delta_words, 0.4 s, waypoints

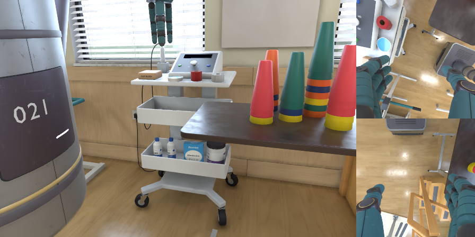R 374 -5 310, 0 100 0, 30 0 95, 202, tips 0 -119 232, 37 116 235, 0 116 235, -37 116 235. L -72 21 1160, 1 100 1, 5 1 -100, 168, tips 0 102 233, 37 -94 235, 0 -94 235, -37 -94 235. Camera 1102, -1 33 95, 100 3 0

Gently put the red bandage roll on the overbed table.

R near 1 tipaway 0 L right 35 down 17 away 32 tipaway 2 ccw 18 tipright 1 close 29t500487499i500518500m500518500r500518500
